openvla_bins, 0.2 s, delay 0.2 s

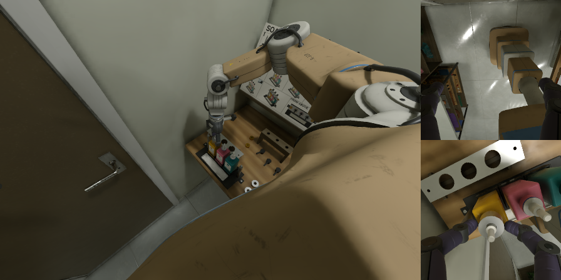R 23 -6 719, 0 57 82, 24 80 -55, 36, tips 0 -27 146, 0 26 146. L -381 106 191, 11 68 73, 77 -53 37, 126, tips 0 75 146, 0 -74 147. Base. Head -40 55. Camera 1582, 0 -57 -82

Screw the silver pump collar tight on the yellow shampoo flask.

128 128 128 128 128 128 56 128 128 128 128 128 128 128 128 128 128 128 128 255 128 128 128 128 128 128 128 128 128 128 128
